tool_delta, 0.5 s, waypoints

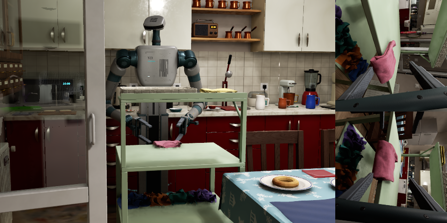R -119 448 2468, 65 24 -72, 5 -96 -28, 104. L 70 447 2505, -31 24 -92, 6 -96 -27, 104. Base. Camera 1301, 0 12 99, 100 -1 0

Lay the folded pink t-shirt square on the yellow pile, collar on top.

R499444518478486489500 L500442516479514511500 B500500500
